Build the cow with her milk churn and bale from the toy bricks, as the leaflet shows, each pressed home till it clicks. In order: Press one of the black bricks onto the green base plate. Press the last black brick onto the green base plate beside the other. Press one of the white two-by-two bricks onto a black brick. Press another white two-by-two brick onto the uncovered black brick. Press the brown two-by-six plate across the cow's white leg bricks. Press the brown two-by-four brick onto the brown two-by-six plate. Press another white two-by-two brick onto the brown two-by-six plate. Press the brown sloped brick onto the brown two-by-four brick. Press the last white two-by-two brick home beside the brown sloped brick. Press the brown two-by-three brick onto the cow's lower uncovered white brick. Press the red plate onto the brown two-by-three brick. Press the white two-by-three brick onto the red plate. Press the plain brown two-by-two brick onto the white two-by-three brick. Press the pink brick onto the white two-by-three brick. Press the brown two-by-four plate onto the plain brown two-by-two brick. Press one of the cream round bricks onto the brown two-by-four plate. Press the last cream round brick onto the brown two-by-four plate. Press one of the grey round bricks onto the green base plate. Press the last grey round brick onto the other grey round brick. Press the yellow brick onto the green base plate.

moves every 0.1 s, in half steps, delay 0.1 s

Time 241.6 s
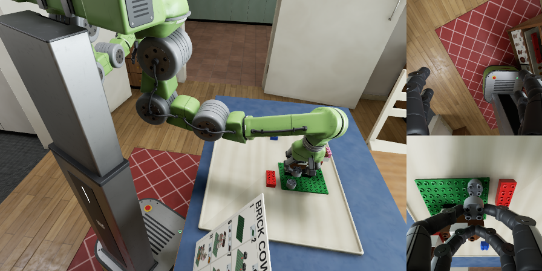C541 R578659391503595530401499512024t518480646i518520646m482506645r482497646e503614395 L420646568500600500581500442126t518574647i518426647m482426647r482574647e402605496

R497532499
R497514499
hold
hold
hold
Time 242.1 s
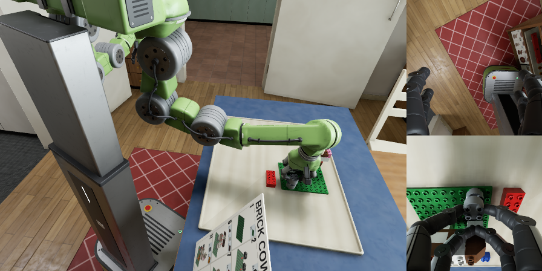C541 R578664391503595530401500512024t518480646i518520646m482506645r482497646e503617395 L420646568500600500581500442126t518574647i518426647m482426647r482574647e402605496

hold
R497500499
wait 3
R497500499
R496502501500498500500
R496504501
R497506499
R499506498
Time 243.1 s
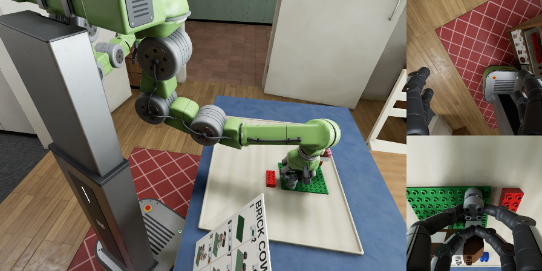C541 R577664391503595530401500511024t518480646i518520646m482506645r482497646e502617395 L420646568500600500581500442126t518574647i518426647m482426647r482574647e402605496

R499508498
R497514499
R497518499
R496522501
R496526501
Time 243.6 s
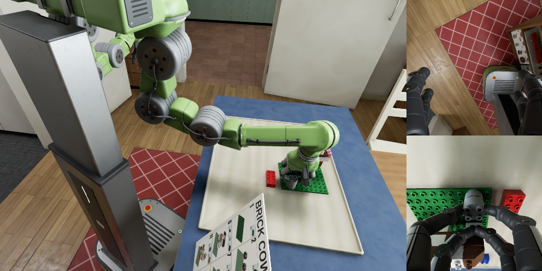C541 R577666391504596529401501511024t518479646i518520646m482506645r482497646e502618395 L419646568500600500581500442126t518574647i518426647m482426647r482574647e402605496

R496524501
hold
hold
R497514499t500517493i500475490m500477487r500524486
R497508499t500501500i500499500m500499500r500501500
R497504499t500499500i500501500m500501500r500499500
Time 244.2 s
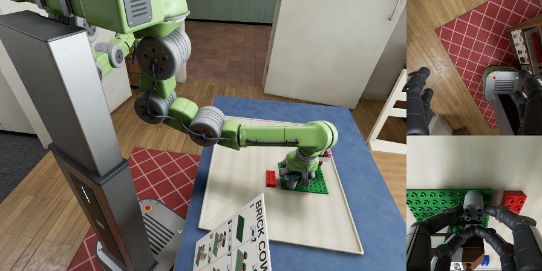C541 R577666391504596529401501511025t518479646i518520646m482506646r482496646e502618395 L419646568500600500581500442126t518574647i518426647m482426647r482574647e402605496

R497502499t500499500i500501500m500501500r500499500
Rt500499500i500501500m500501499r500499499e506508498
R497500499t500498500i500502500m500502499r500498499
R497498499t500491500i500509500m500512500r500488500
R500492500t500483500i500514500m500523501r500477500
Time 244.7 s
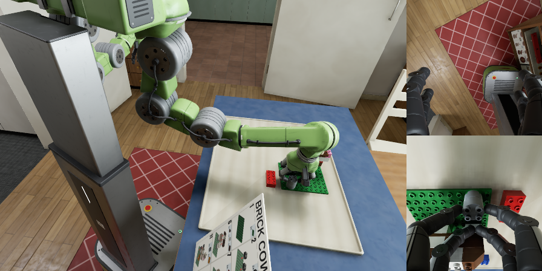C541 R577666391503596529401500511031t518476646i518523646m482509646r482494646e502619395 L420646568500600500581500442126t518574647i518426647m482426647r482574647e402605496

R497476499500502500500t500482500i500517500m500526501r500471500
R493456500500504500500m500520500r500477500
R481432504502510499500t500497500i500506500
R471418510503518501500t500502500i500501500m500505500
R466430528503528501500t500504500
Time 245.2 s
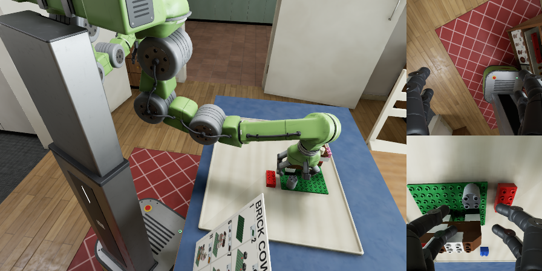C541 R575655392506595530401501516068t518457646i518540646m482538646r482462646e499614396 L420646568500600500581500442126t518574647i518426647m482426647r482574647e402605496

R470452545503536501500
R482476563504538499500
R499488573504538499500
R515500582506538501500
R526504589504538499500
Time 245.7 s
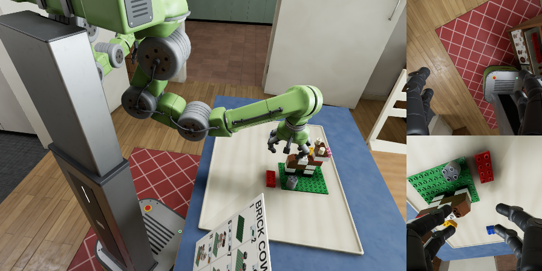C541 R571645404515595529410501544064t518460646i518540646m482539647r482461646e492617400 L420646568500600500581500442126t518574647i518426647m482426647r482574647e402605496

R537508591504538499500
R546510589503538498500
R553514585503540498500
R560516580503540498500
R566520569504538495500
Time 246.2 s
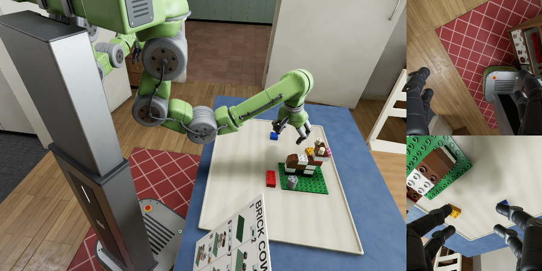C541 R583648429525594523433500574064t518460646i518540646m482539647r482461646e501626408 L420646568500600500581500442126t518574647i518426647m482426647r482574647e402605496

R570522557504538495500
R572524538504538495500
R571528519502540496500
R570536493502540496500
R566542472501538494500
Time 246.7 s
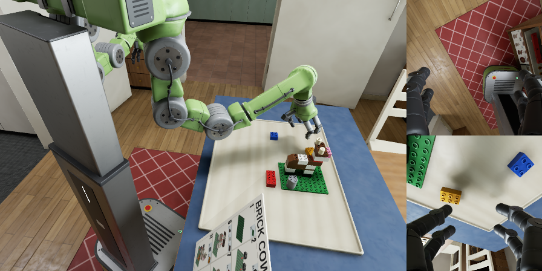C541 R600653439533593516458500591064t518460646i518540646m482539647r482461646e510627413 L420646568500600500581500442126t518574647i518426647m482426647r482574647e402605496

R553546457501532494500
R538548453499524496500
R522544461501516497500
R509538474501508497500
R501522487
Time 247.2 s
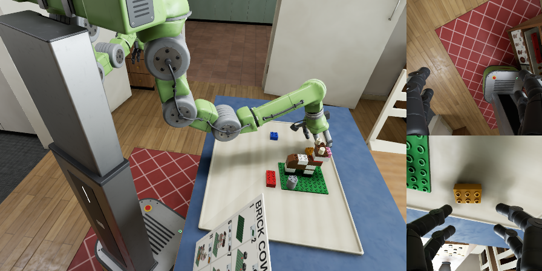C541 R613665431538592507483499599064t518460646i518540646m482539647r482461646e515629412 L420646568500600500581500442126t518574647i518426647m482426647r482574647e402605496

hold
R499502498
hold
R499502498
R499504496
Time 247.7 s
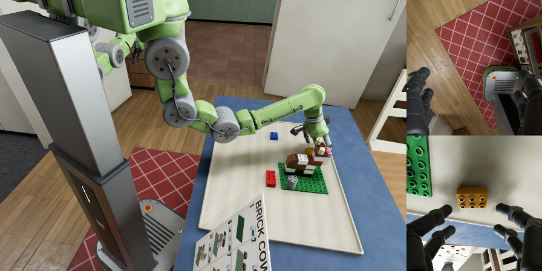C541 R613666430539592507483500599064t518460646i518540646m482539647r482461646e515629412 L420646568500600500581500442126t518574647i518426647m482426647r482574647e402605496

R498508494
R497516495
R498522497
R499522498
R500518500
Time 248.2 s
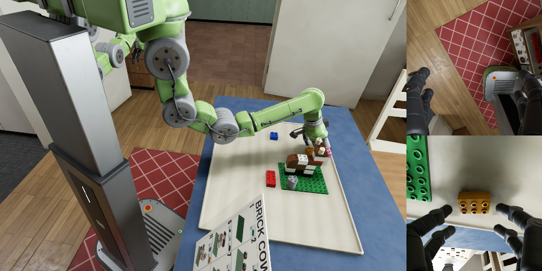C541 R613670429539592507483500599064t518460646i518540646m482539647r482461646e514630411 L420646568500600500581500442126t518574647i518426647m482426647r482574647e402605496

R497512499
hold
R499500498500502500500
hold
hold
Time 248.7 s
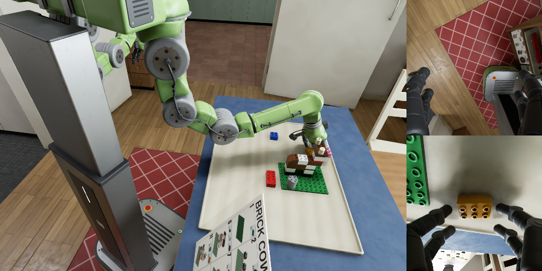C541 R613672429539592506484500599064t518460646i518540646m482539647r482461646e514631411 L420646568500600500581500442126t518574647i518426647m482426647r482574647e402605496

Rt500503500i500497500m500497500r500503500
Rt500505500i500495500m500495500r500505500
Rm500495500
Rt500504500i500495500m500495500r500505500
Rt500504500i500495500m500495500r500505500
Rt500504500m500495500r500505500
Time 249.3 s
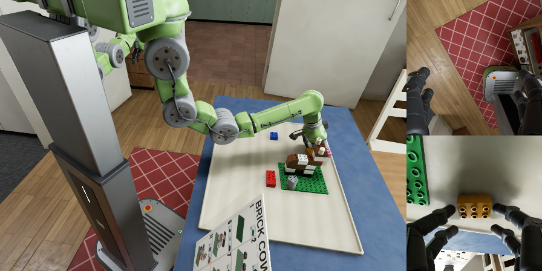C541 R613672429539592506484500599051t518466646i518534646m482533647r482467646e514631411 L420646568500600500581500442126t518574647i518426647m482426647r482574647e402605496

Rt500504500i500495500m500495500r500505500
Rt500504500i500496500m500495500r500505500
Rt500504500i500496500m500495500r500505500
Rt500499500i500501500m500495500r500505500
Rm500495500r500505500
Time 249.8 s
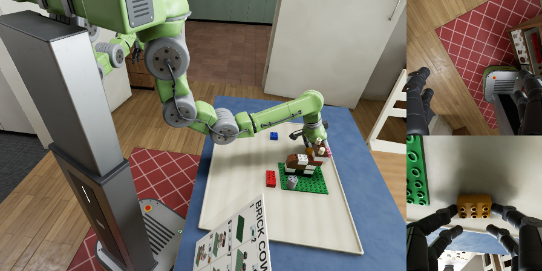C541 R613672429539592506484500599045t518470646i518531647m482526647r482474646e514631411 L420646568500600500581500442126t518574647i518426647m482426647r482574647e402605496

Rm500495500r500505500
Rm500495500r500505500
Rm500495500r500505500
Rm500495500r500505500
Rm500495500r500505500
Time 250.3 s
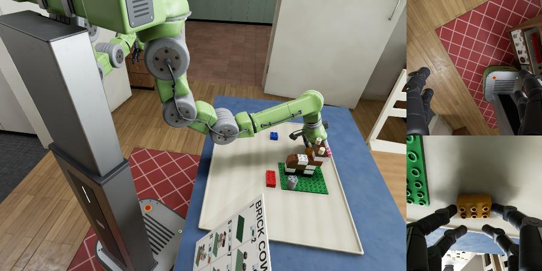C541 R613672429539592506484500599047t518468646i518532646m482518647r482482646e514631411 L420646568500600500581500442126t518574647i518426647m482426647r482574647e402605496

Rm500494500r500505500
Rm500494500r500505500
Rm500494500r500505500
Rm500494500r500505500
Rm500494500r500505500
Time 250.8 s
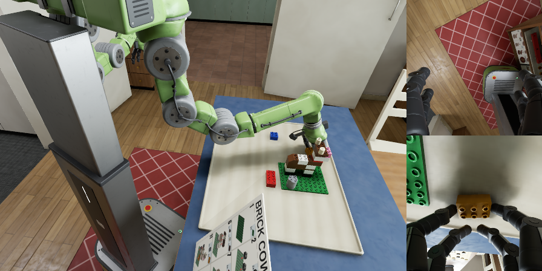C541 R613672429539592506484500599047t518468646i518532646m482510647r482489647e514631411 L420646568500600500581500442126t518574647i518426647m482426647r482574647e402605496

Rm500494500r500505500
Rr500505500
Rt500507499i500490498m500490495r500509496
Rt500521494i500471491m500473483r500526484
Rt500502500i500497500m500494498r500505498
Rt500514496i500479494m500478488r500522489
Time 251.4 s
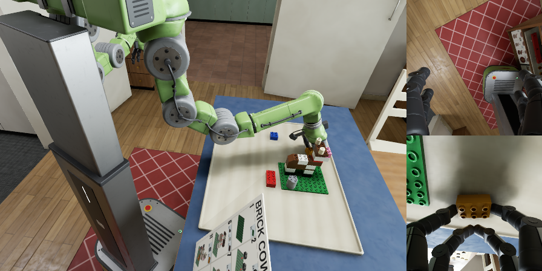C541 R613672429539592506484500599043t518470646i518529646m482505647r482494646e514631411 L420646568500600500581500442126t518574647i518426647m482426647r482574647e402605496

Rt500527490i500463484m500464474r500536475
Rt500534485i500454476m500457464r500543465
Ri500455477r500542466
Ri500454477m500457465r500543466
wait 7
R497498499
R502478499500498500500
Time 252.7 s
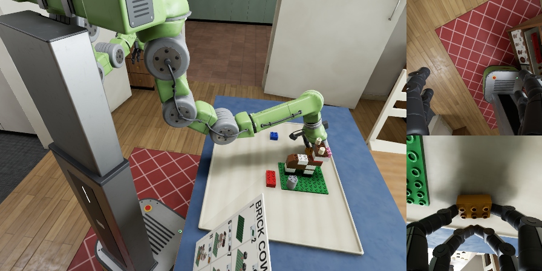C541 R613672429539592506484500599041t518472646i518529646m482504646r482495646e514631411 L420646568500600500581500442126t518574647i518426647m482426647r482574647e402605496

R510454500500496500500
R530430499500490500500
R550420495500482500500
R568422483500472500500
R572434468500466500500
